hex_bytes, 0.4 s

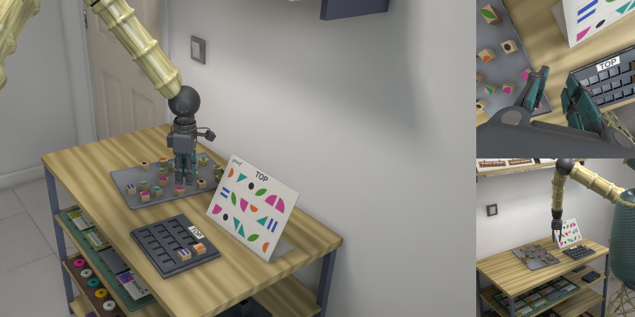R -122 703 1190, 1 100 0, -12 0 -99, 34. Base. Camera 825, 2 47 88, 100 -4 0

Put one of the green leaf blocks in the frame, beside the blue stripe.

9224018227FC7F93A4B23800800800
